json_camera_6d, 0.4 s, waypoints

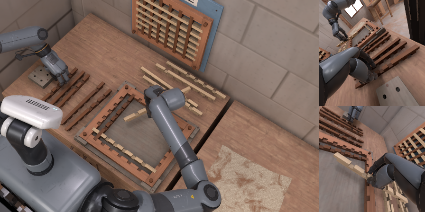R -30 -2 1495, -6 48 87, -49 -77 40, 7, tips 16 35 123, 25 58 125, 6 59 124, -14 42 56. L -424 -109 1574, -2 51 86, -82 -51 28, 18, tips 16 -29 124, 25 -64 125, 6 -64 125, -13 -40 66. Base. Camera 2264, 7 -48 -87
{"right": {"position": [-0.030, -0.002, 1.495], "rotation": [-0.868, 0.408, -0.285, -0.494, -0.775, 0.395], "gripper": 0.007, "thumb": [0.016, 0.035, 0.123], "index": [0.025, 0.058, 0.125], "middle": [0.006, 0.059, 0.124], "ring": [-0.014, 0.042, 0.056]}, "left": {"position": [-0.424, -0.109, 1.574], "rotation": [-0.579, 0.693, -0.430, -0.815, -0.507, 0.281], "gripper": 0.018, "thumb": [0.016, -0.029, 0.124], "index": [0.025, -0.064, 0.125], "middle": [0.006, -0.064, 0.125], "ring": [-0.013, -0.040, 0.066]}, "base": [0.000, 0.000, 0.000]}

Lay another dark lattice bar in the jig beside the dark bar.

{"right": {"position": [-0.044, 0.027, 1.476], "rotation": [-0.564, 0.699, -0.439, -0.824, -0.510, 0.246], "gripper": 0.000, "thumb": [0.023, 0.071, 0.104], "index": [0.022, 0.037, 0.116], "middle": [0.006, 0.043, 0.115], "ring": [-0.013, 0.042, 0.057]}, "left": {"position": [-0.425, -0.109, 1.574], "rotation": [-0.579, 0.693, -0.430, -0.815, -0.507, 0.281], "gripper": 0.018, "thumb": [0.016, -0.030, 0.124], "index": [0.025, -0.064, 0.125], "middle": [0.006, -0.064, 0.124], "ring": [-0.013, -0.040, 0.066]}, "base": [0.000, 0.000, 0.000]}
